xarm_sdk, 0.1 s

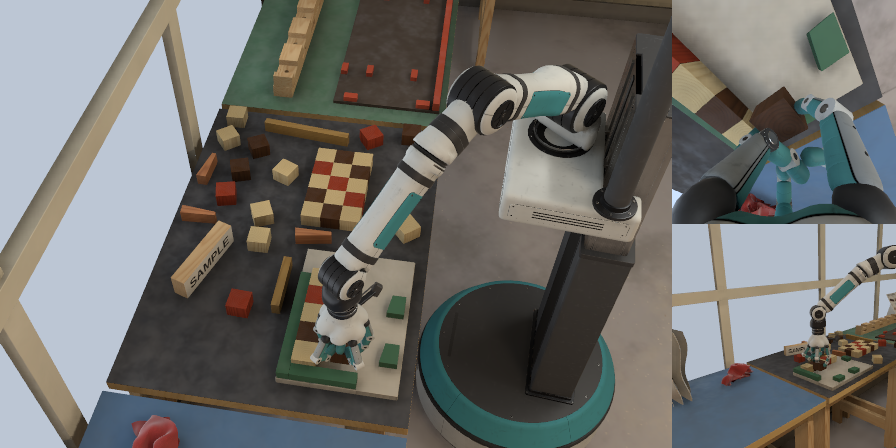R 430 529 95, 0 0 -100, -8 100 0, 39, tips 0 28 100, 31 -9 150, 16 22 109, -16 22 109, -31 -9 151. Base. Camera 220 1347 1467, 17 -63 -76, -97 -25 -1
arm.set_servo_cartesian([430.1, 528.9, 95.1, -179.8, -0.2, -175.6])
arm.set_gripper_position(209)
arm.move_thumb(0.0, 28.1, 99.9)
arm.move_index(31.2, -9.2, 150.2)
arm.move_middle(15.6, 21.9, 108.6)
arm.move_ring(-16.0, 22.0, 108.6)
arm.move_little(-30.7, -9.2, 150.9)
base.move(0.0, 0.0, 0.0)

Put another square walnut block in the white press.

arm.set_servo_cartesian([430.9, 531.1, 73.6, -179.8, -0.2, -175.4])
arm.set_gripper_position(208)
arm.move_thumb(0.0, 28.0, 99.9)
arm.move_index(23.2, -8.4, 147.9)
arm.move_middle(15.6, 21.9, 108.7)
arm.move_ring(-16.0, 22.1, 108.7)
arm.move_little(-22.1, -8.4, 148.6)
base.move(0.1, 0.1, 0.0)
